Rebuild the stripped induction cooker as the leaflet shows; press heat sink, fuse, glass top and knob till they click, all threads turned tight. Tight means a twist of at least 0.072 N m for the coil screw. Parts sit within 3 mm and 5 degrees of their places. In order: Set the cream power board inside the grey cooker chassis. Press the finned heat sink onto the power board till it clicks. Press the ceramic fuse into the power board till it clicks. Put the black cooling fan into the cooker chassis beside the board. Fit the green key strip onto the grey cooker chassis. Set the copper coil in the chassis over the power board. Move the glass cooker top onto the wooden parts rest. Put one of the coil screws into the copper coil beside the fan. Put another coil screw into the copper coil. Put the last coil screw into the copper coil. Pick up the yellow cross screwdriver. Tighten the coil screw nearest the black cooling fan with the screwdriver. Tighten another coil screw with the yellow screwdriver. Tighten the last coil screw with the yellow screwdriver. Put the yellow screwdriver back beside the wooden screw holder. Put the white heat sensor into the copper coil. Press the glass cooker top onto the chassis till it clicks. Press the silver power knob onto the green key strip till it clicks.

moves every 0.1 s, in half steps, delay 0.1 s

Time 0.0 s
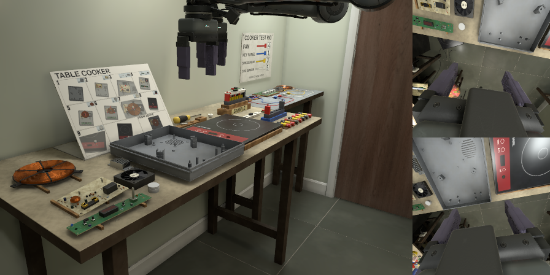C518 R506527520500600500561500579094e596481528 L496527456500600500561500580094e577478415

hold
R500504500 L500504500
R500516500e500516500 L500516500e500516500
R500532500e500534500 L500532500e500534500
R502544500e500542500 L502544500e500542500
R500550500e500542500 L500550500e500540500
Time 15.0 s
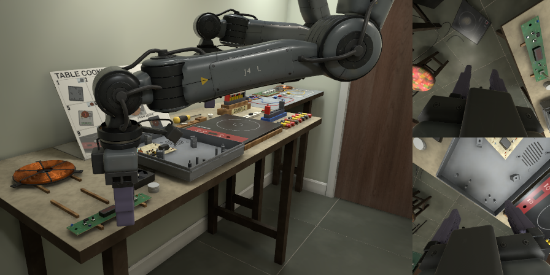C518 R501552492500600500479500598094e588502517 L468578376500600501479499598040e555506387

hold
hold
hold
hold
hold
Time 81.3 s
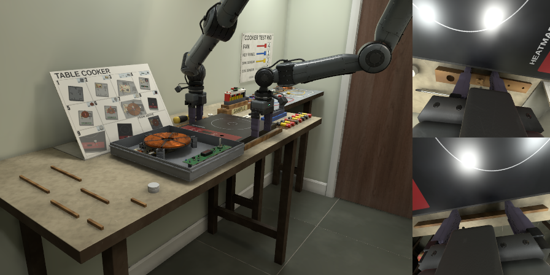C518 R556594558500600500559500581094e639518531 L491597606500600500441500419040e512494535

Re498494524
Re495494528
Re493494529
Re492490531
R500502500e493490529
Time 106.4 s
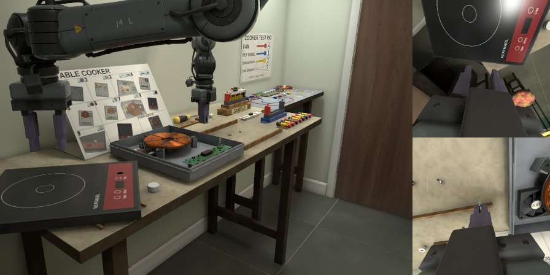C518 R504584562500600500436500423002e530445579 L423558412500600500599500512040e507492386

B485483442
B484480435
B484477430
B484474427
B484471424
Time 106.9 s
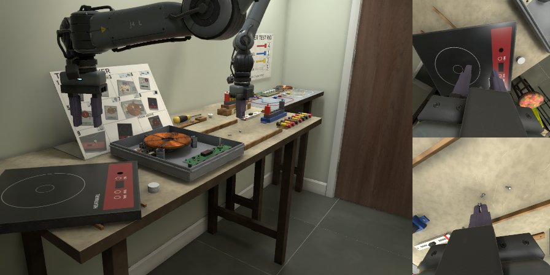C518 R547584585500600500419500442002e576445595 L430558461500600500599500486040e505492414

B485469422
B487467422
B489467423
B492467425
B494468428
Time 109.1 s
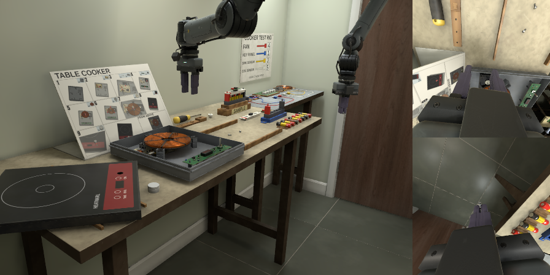C518 R652584608500600500400500497002e682445600 L486558570500600500574500433040e521492490

Le474482509
Le472480509
Le473478511
Le472476511
Le469474513
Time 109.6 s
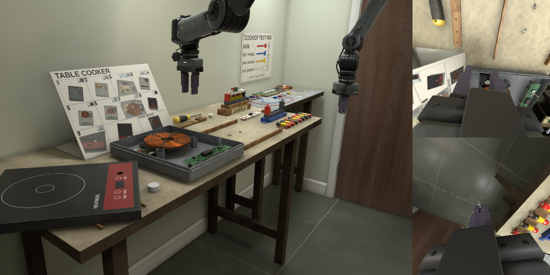C518 R652584608500600500400500497002e682445600 L486558570499600500574500433040e514487492

Le469472513
Le471470513
Le473468513
Le475468514
Le477468514
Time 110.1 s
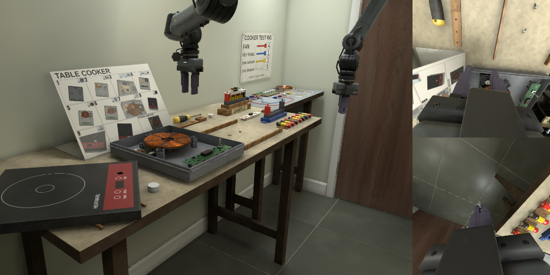C518 R652584608500600500400500497002e682445600 L486558570500600500574500433040e506479496

Le479468514
Le481468515
Le485470514
Le487472514
Le490474512
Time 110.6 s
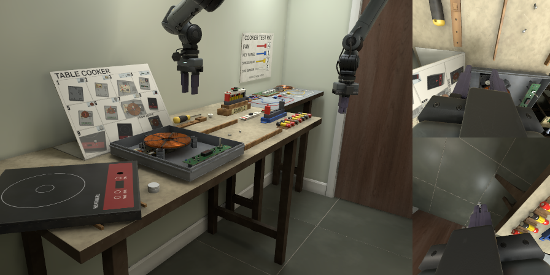C518 R652584608500600500400500497002e682445600 L486558570500600500574500433040e501470500

Le490474512
Le492474513
Le494476511
Le494476511
Le494478511
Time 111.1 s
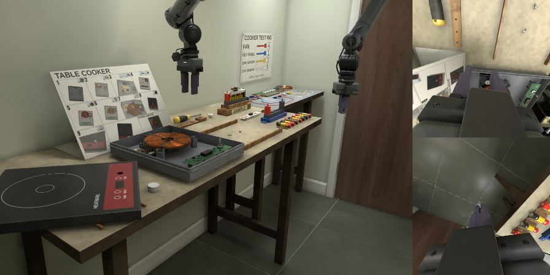C518 R652584608500600500400500497002e682445600 L486558570500600500574500433040e499465502

Le494478509
R491490494 L507502485501490496478
R469468480498504502500 L520504457505468487500e446520431
R444462461493508505500 L527508432508452479500e429534389
R420476446489514506500 L528506424510446479500
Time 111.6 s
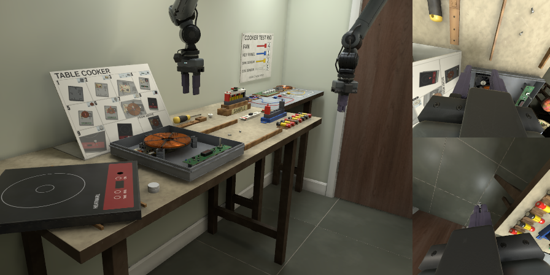C518 R647580605499600499400499500002e683443600 L489559564506600503584496446040e489465490

R406490438486518508500 L530504426508444477500
R402496435486518510500 L528506428508446477500
R404498435488518510500 L527506430508448477500
R404500435488518508500 L530506428507448475500
R400498435488518508500e446530514 L528506428503448472500
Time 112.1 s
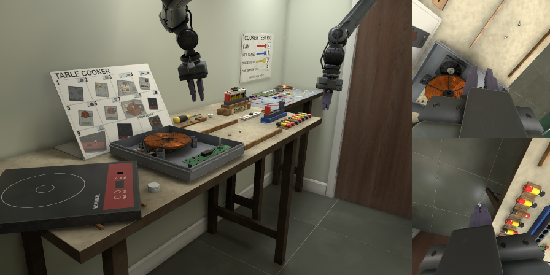C518 R621577588490599488402492517002e673450604 L497560543522596518598479494018e482476457

R400498437488516508500 L528506428500450469500
R402496437488516508500 L530504428498452467500
R404498435488518510500 L532504429498452467500e518512402
R404498435486518510500 L530504428496450467500e523506400
R404496437486516508500 L530506428496452467500
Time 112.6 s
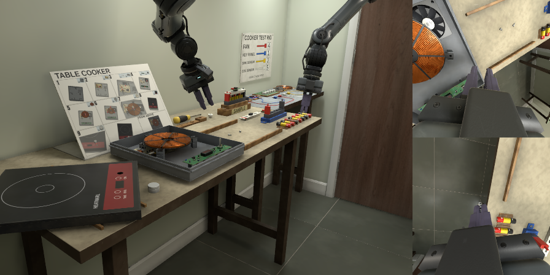C518 R594577570479596480407487534002e658460605 L505561523537588531579453539018e485479429

R402496439486516508500e436536496 L522508445499462475500
R402498435485516505500 L516514479500482488500
R404496437485516505500 L512516502501496496500
R404494439485514505500
R404496437485514505500
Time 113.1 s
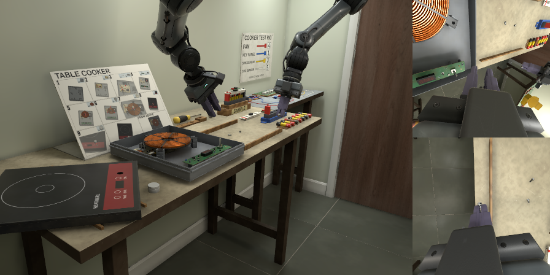C518 R566576552470591470414488550002e640471602 L510564515542582539560443556018e489480420

R402496435485516503500e432536473 L498500500
R404496437485516503500e431534469
R402496439483516505500e436534464
R404496435483514505500e437534458
R402496435485514505500e437532454
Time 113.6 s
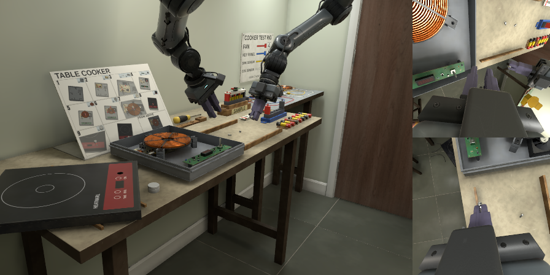C518 R541575536462585462422493562002e625479595 L510564515542582539560443556018e489479420

R402496437485516505500e438530450
R404494437485516505500
R424496451487512504500
R462498477
hold
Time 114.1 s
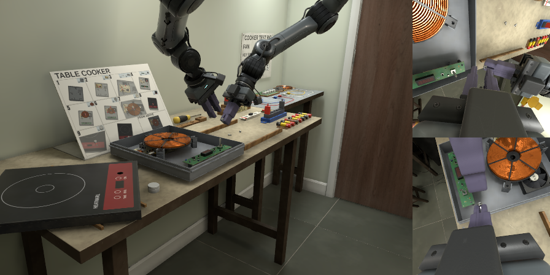C518 R515574519453577456432500573002e608487581 L510564514542582539560443556018e489480420

hold
hold
L505512505
L512522512
R502500500 L514522513
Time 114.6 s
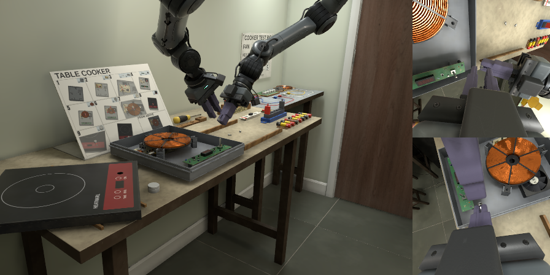C518 R514574519453576456432500573002e608487581 L511566515542582539560443555018e489481421

L508516510
L505514505
L505510505
hold
L502502502
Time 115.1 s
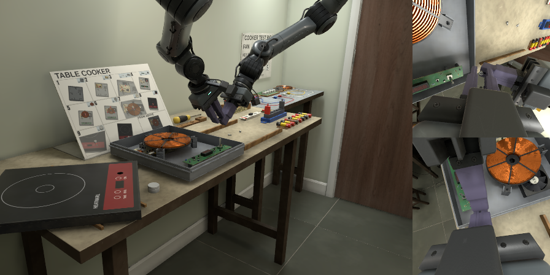C518 R515574519453577456432500573002e608487581 L513570517542582539560443556018e491483423

L502502500500500500482
hold
hold
hold
hold
hold
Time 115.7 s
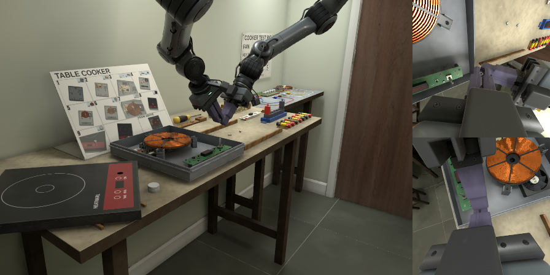C518 R515574519453577456432500573002e608487581 L513570518542582539560443555008e491483423

hold
hold
R498498500500502500513
hold
hold
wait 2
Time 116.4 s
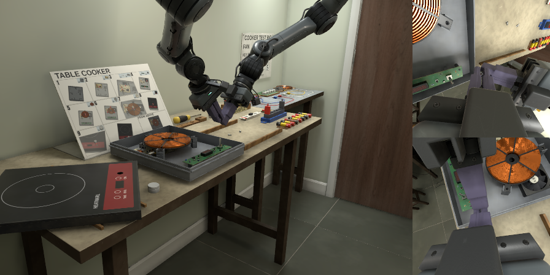C518 R515574519453577457432500574009e608487581 L513570518542582539560443556007e491483423

hold
hold
hold
R507504505
R519514518
R538520536
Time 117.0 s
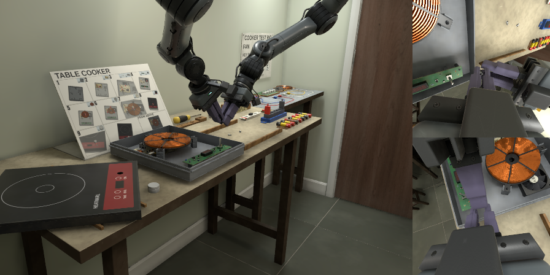C518 R515574520453577456432500574015e608487581 L513570518542582539560443555008e491483423

R555514553
R550506546
R525502521
R504500501
hold
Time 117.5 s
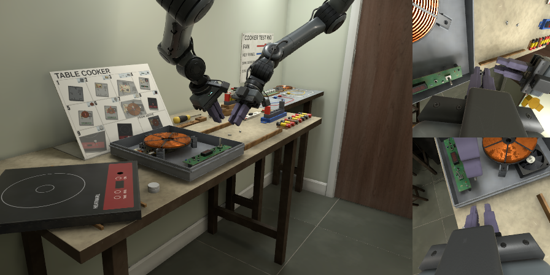C518 R525577529453577457432500574015e618486586 L513570518542582539560443556008e491483423

hold
hold
R516490499508500491500e495486513 L479508506495516517500
R537482499518500481500 L459516513487530534500
R553486502526500472500 L451518521486534540500
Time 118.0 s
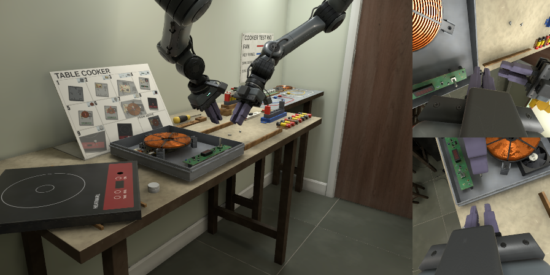C518 R528575528456581460432500574015e618485588 L510572518537587533570450552008e490483425

R568498496531498465500 L452520517484536542500
R574502494533498463500 L453522514480538539500
R576502498536500462500 L450522515479538535500
R575500500538500462500 L452522516478538532500
R567496498535500464500 L455522514478536530500
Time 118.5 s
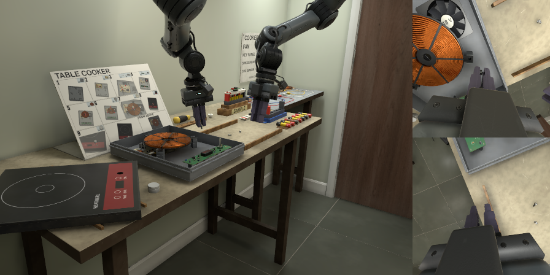C518 R550574528490599490432500574015e608483585 L495578524509599506597490523008e486483450

R543498500521500477500 L472524509486524520500
R514500503508500491500 L491524502
L502516500
hold
L498500500
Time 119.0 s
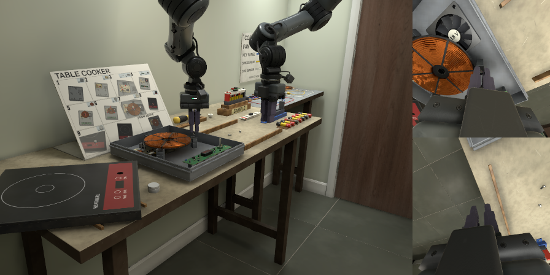C518 R555574528500600500432500574015e603484581 L492583525500600500599500513008e488483457

hold
L500502500
L500504498
L502508498
L500510498498500502500
L500510498
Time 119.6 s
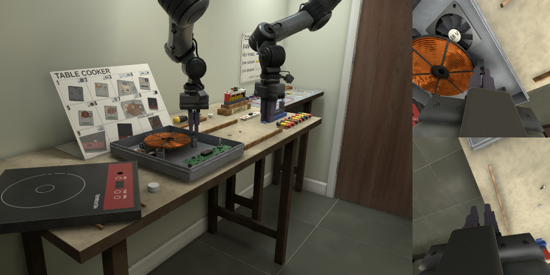C518 R555574528500600500432500574015e603484581 L492584524500600500599500513008e488484457

L500508500
L500508498
L502508500
L502506502
L500504502
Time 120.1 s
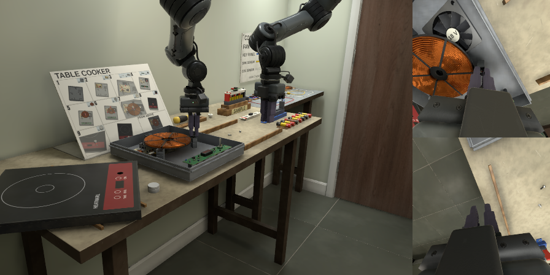C518 R555574528500600500432500574015e603484581 L492586524499600499599501513008e489484458

hold
L500500500
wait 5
L500500502500500500510
L500500502500500500505
hold
hold
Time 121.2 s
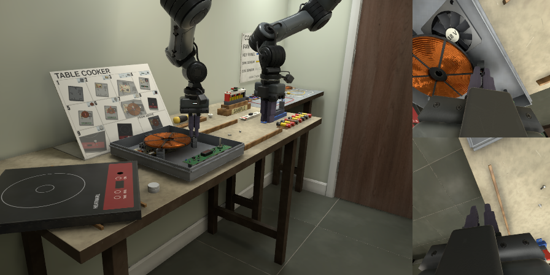C518 R555574528500600500432500574015e603484581 L492587524500600499599501513016e489484458

L500494500
L500478498
L500464500
L500462500
L500468500
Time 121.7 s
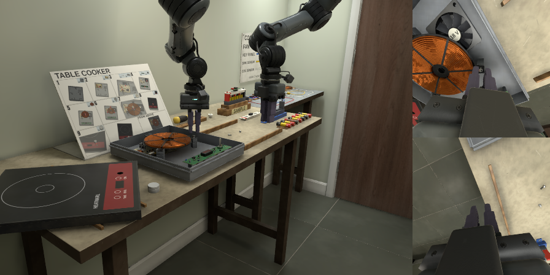C518 R555574528500600500432500574015e603484581 L492582524499600499599501513013e488483457

L500482500
hold
hold
R472504542500520500512 L484486479
R443506585500538500500 L470472462502500498500
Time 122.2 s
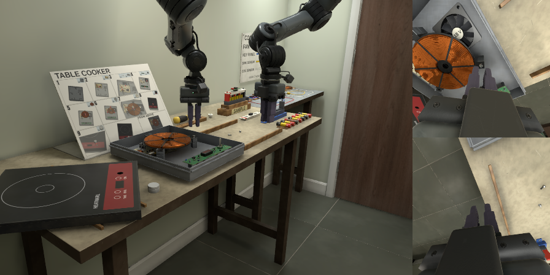C518 R554574529500600500434500575015e603484581 L492578524500600499599501513013e486482454

R430506601500544500500 L475480473
R433508597500544500500 L493494493
R437510600500546500500
R437512596500546502500
R450530574502534502500
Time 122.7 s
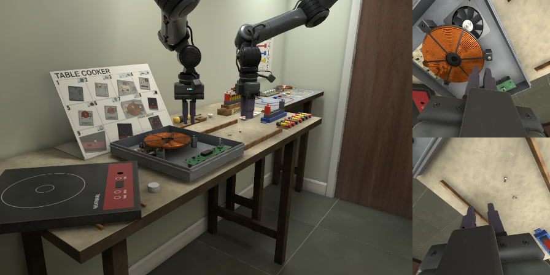C518 R536577557500600499472501596027e599480583 L488574519500600500599500513013e484480450

R466548549502520500500
R483544523500510500500
R495530507
R500516500
R502506498
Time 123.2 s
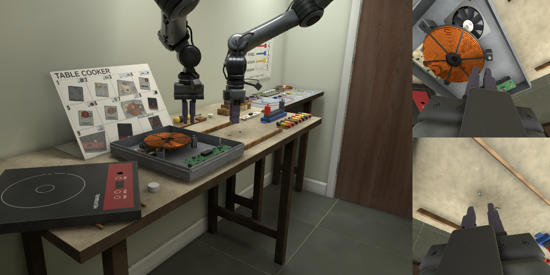C518 R530586566500600499486501599027e594481578 L488574519500600500599500513013e484480450

hold
hold
R498516500500500500488
R498532500
R498538498
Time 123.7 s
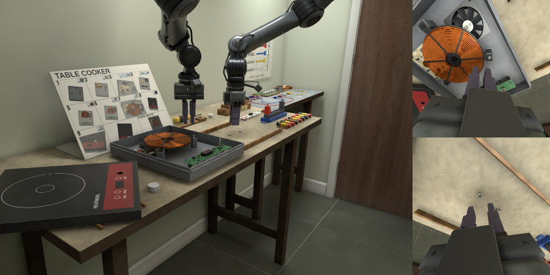C518 R530588566500600500486500599027e594482577 L488574519500600500599500513013e484480450

R498534500
R498530500
R500524502
R500520500
R500516502
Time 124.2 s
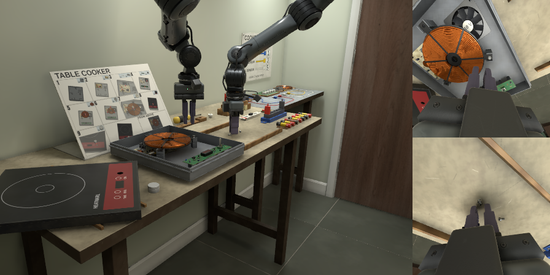C518 R530598566500600499485501599015e589484569 L488574519500600500599500513013e484480450

hold
hold
R500500500 L500500500
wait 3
R500500500500500500484
hold
hold
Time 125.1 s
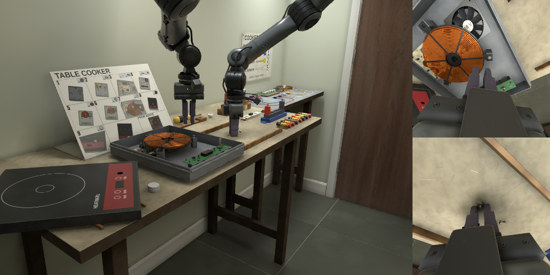C518 R529599566500600500485500599015e589484568 L488574519500600500599500513013e484480450

hold
hold
hold
hold
hold
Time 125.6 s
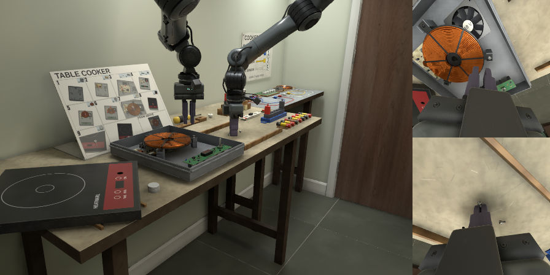C518 R529599566500600500485500599002e589484568 L488574519500600500599500513013e484480450

R500464500e512488535 L521490496510484488505
R498426498 L541478489519466473500
R498416491 L545474486522460468500
R494424479498496502500 L547474488523462466500
R484442452489484514500 L547474486519462463500
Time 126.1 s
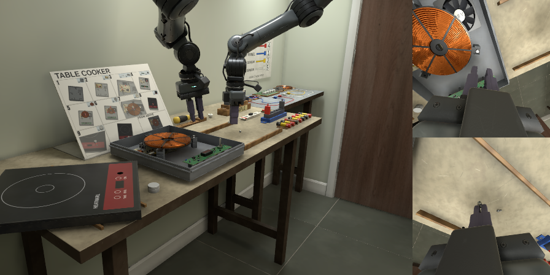C518 R529584564499600500485500599002e593481577 L496570517517597515591478535018e484480438

R477462429480470529500 L547472486516464460500
R474478410475464536500 L549472487514464458500
R470488397475462538500e537514511 L545474488513466462500
R465490392478462543500 L529492497508480477500
R465488392479464547500 L515512505
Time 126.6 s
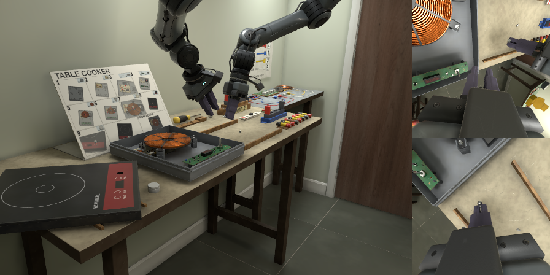C518 R521576542474594477455509589002e603482584 L508563513541583537562445556018e488479420

R469488394481466547500 L508512510502500498500
R470488401484470544500
R480492435491482529500 L498500498500500500500
R494498479496494511500
R500500500 L500500502
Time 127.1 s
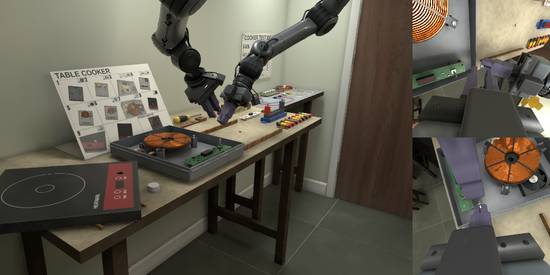C518 R514574519453577457433500574002e609488580 L510564514542582539561443556018e489480420

hold
hold
hold
hold
R498500498
hold
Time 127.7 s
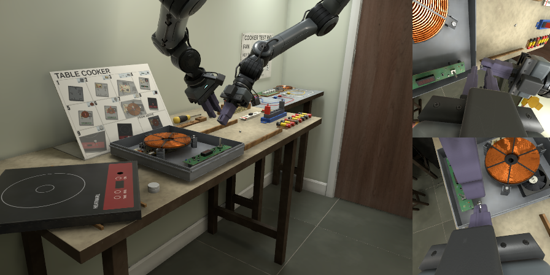C518 R514574519452576457433500574002e609488580 L510565515542582539561443555018e489480419

hold
hold
L505510507
L510522512500502500500
L512522512
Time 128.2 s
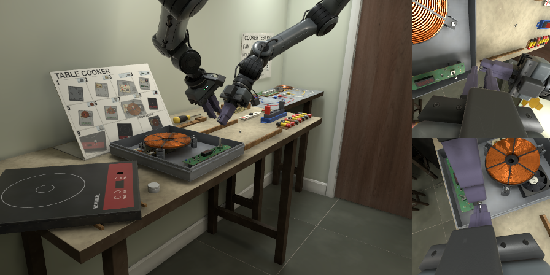C518 R514574519452576457433500574002e609488580 L510566515542582538561443555018e489481420

L508514510
L505512507
L505510505
hold
L500502500
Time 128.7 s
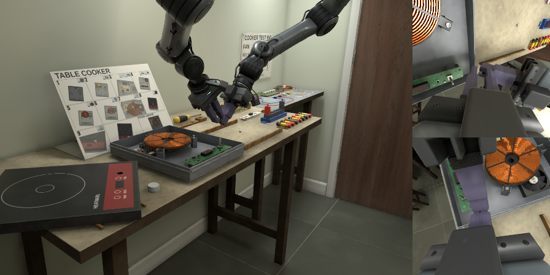C518 R514574519452577457433500574002e609488580 L512570518542582538561443555018e491484423

L500502500500500500483
hold
hold
hold
hold
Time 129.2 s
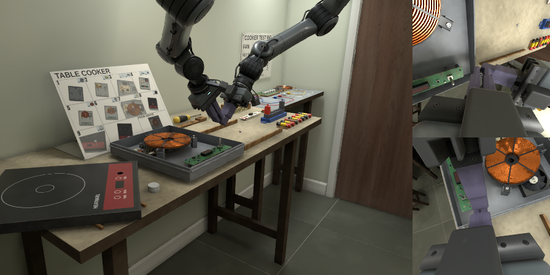C518 R514574519452577457433500574002e609488580 L512570518542582538561443555008e491484423

hold
L500500500
hold
hold
R500500500500500500513
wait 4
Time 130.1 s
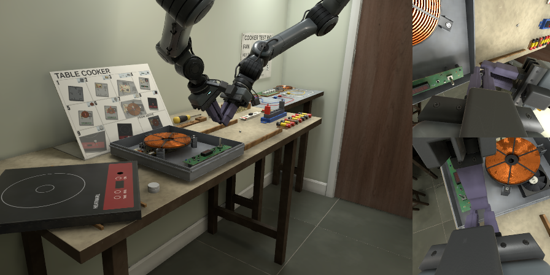C518 R514574519452576457433500574015e609488580 L512570518542582538561443555008e491484423

hold
R507506507
R521516518
R538518534e529494522
R556512549
R546504547
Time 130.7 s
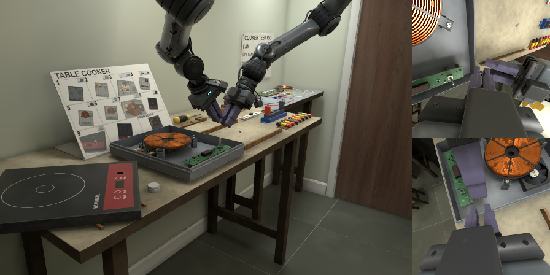C518 R520576524452576457433500574015e616487584 L512570517542582538561443555008e491484423

R525502521
hold
hold
hold
R502500502
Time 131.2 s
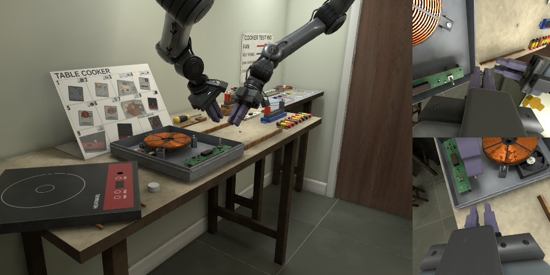C518 R525577528452576457433500574015e619487586 L512570518542582538561443555008e491484423

hold
R502500502
R501500504
hold
hold
